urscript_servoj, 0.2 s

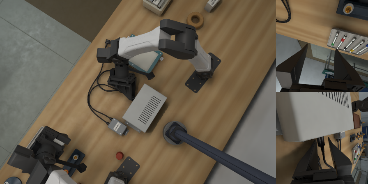R joints 34 31 102 53 37 12, 241 -7 44, -50 63 -59, -8 65 76, 32. L joints -12 -14 119 50 74 -6, 331 316 119, 45 -18 -87, 1 98 -20, 75. Camera 145 82 991, 9 -12 -99, -78 -63 1
servoj([0.5916, 0.5399, 1.7885, 0.9227, 0.6381, 0.2141]) # right
rq_move(145) # right
servoj([-0.2111, -0.2470, 2.0822, 0.8757, 1.2965, -0.1089]) # left
rq_move(0) # left

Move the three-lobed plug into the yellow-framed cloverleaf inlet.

servoj([0.5448, 0.5402, 1.6990, 1.0572, 0.6454, 0.1431]) # right
rq_move(17) # right
